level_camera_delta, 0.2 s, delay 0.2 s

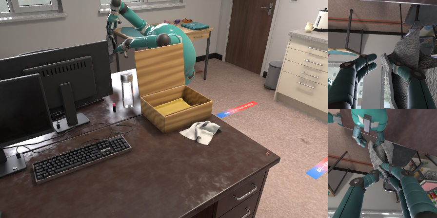R -398 458 1924, -28 94 21, -59 0 -81, 0, tips 0 -5 146, 12 5 147, -12 3 148. L -365 627 1972, -49 49 72, -83 -1 -56, 24, tips 0 21 145, 12 -20 146, -12 -20 147. Base. Camera 810, 0 51 86, 100 -1 0

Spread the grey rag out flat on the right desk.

R500500500500500500501t500516492i500487493m500485492 L499499500500500500496t500498500i500502500m500502499
